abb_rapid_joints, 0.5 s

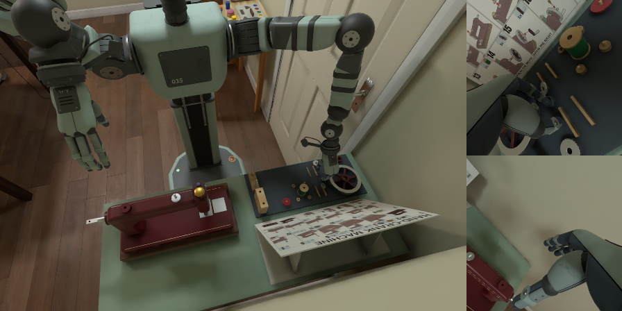R joints 161 38 65 111 78 -24 -21, 437 -184 478, 0 0 -100, 100 0 0, 81, tips 13 -10 103, 18 89 104, 3 90 105, -11 90 102. L joints 124 46 -14 106 -9 13 -46, 411 424 30, -16 -1 -99, -98 -6 16, 14, tips 13 -21 104, 13 -58 105, 5 -37 62, -8 -34 55. Torso joints 782. Base. Camera 750 -7 849, -52 13 -85, 24 97 0
T_ROB_R: MoveAbsJ [161.2,38.0,64.7,110.7,77.7,-23.6,-20.7], vmax, fine, tool0;
T_ROB_R: g_MoveTo 80.6;
T_ROB_R: Set_thumb [12.5,-10.3,103.3];
T_ROB_R: Set_index [17.8,89.0,104.3];
T_ROB_R: Set_middle [3.3,89.6,105.3];
T_ROB_R: Set_ring [-10.5,89.9,102.2];
T_ROB_L: MoveAbsJ [123.6,45.7,-14.2,106.5,-9.0,13.4,-45.6], vmax, fine, tool0;
T_ROB_L: g_MoveTo 13.9;
T_ROB_L: Set_thumb [12.8,-20.6,104.3];
T_ROB_L: Set_index [12.7,-57.7,105.5];
T_ROB_L: Set_middle [5.1,-36.6,62.4];
T_ROB_L: Set_ring [-8.2,-33.5,55.5];
Set_torso [782.1];
Set_base [0.0,0.0,0.0];

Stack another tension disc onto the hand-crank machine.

T_ROB_L: MoveAbsJ [123.1,45.3,-13.5,107.0,-8.7,14.4,-45.1], vmax, fine, tool0;
T_ROB_L: g_MoveTo 14.1;
T_ROB_L: Set_thumb [12.8,-20.8,104.3];
T_ROB_L: Set_index [12.6,-57.8,105.5];
T_ROB_L: Set_middle [5.0,-36.5,62.4];
T_ROB_L: Set_ring [-8.2,-33.5,55.6];
Set_base [0.0,0.2,0.0];
